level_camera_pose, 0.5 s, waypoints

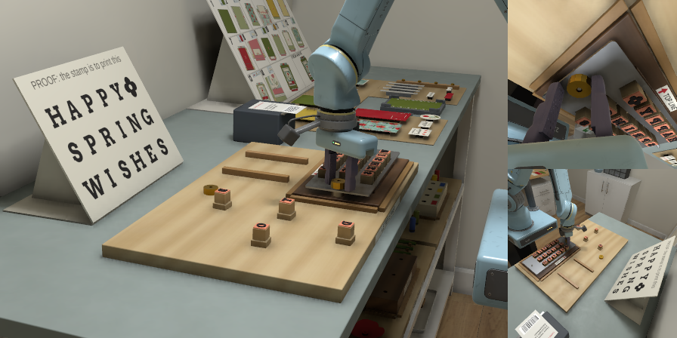R 142 406 1212, 0 100 -1, -65 0 76, 34. Camera 1287, 1 31 95, 100 -2 0
R536602553500600499435500576034

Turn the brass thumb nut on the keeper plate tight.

R534601549500600500402500478034
